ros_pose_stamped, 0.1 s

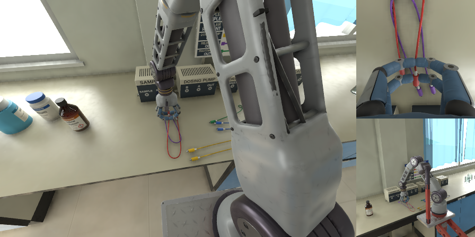R 759 154 33, -6 -4 -100, 5 100 -4, 0, tips 19 -6 130, 18 6 131, -18 12 130, -18 -12 129. Base. Head -9 49. Camera 304 178 538, 65 -10 -75, -15 -99 0
pose: {position: {x: 0.7588, y: 0.1545, z: 0.0334}, orientation: {x: -0.024, y: -0.999, z: 0.021, w: 0.031}}
gripper: {position: 0.0000}
thumb: {thumb_x: 0.0185, thumb_y: -0.0059, thumb_z: 0.1305}
index: {index_x: 0.0184, index_y: 0.0058, index_z: 0.1306}
middle: {middle_x: -0.0184, middle_y: 0.0119, middle_z: 0.1296}
ring: {ring_x: -0.0184, ring_y: -0.0120, ring_z: 0.1295}
base: {forward: 0.0000, left: 0.0000, turn_left: 0.000}
head: {pan: -0.151, tilt: 0.850}

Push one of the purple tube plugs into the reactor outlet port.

pose: {position: {x: 0.7587, y: 0.1547, z: 0.0453}, orientation: {x: -0.024, y: -0.999, z: 0.002, w: 0.032}}
thumb: {thumb_x: 0.0185, thumb_y: 0.0175, thumb_z: 0.1088}
index: {index_x: 0.0184, index_y: -0.0285, index_z: 0.0953}
middle: {middle_x: -0.0184, middle_y: -0.0217, middle_z: 0.0988}
ring: {ring_x: -0.0184, ring_y: 0.0215, ring_z: 0.0986}
